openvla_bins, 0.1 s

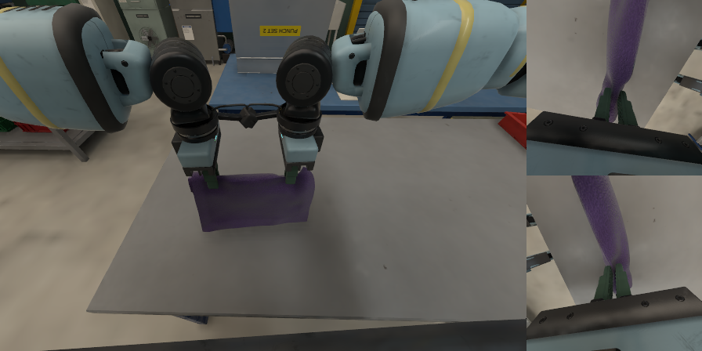R 58 1 406, 1 67 74, -6 -74 67, 7. L -105 8 399, 0 66 75, 5 75 -66, 14. Base. Head -3 48. Camera 477, 0 -67 -74

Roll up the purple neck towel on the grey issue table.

128 128 128 128 128 128 17 128 128 128 128 128 128 17 128 128 128 128 128
